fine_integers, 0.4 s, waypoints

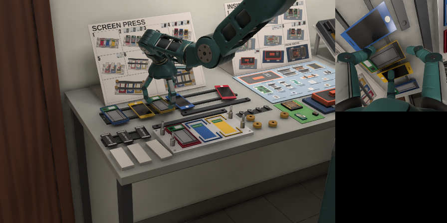R 522 -228 903, -3 2 -100, 8 100 1, 80, tips 0 -48 152, 42 24 152, -41 24 152. Base. Camera -89 1045 1596, 38 -80 -46, -90 -43 1
52245,-22818,90290,-1271,-31054,-227,7957,0,-4820,15218,4177,2412,15244,-4141,2391,15189,0,0,0

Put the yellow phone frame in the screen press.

52270,-22825,88248,-1273,-31139,-254,8006,0,-4843,15220,4227,2367,15242,-4160,2428,15193,-10,0,1
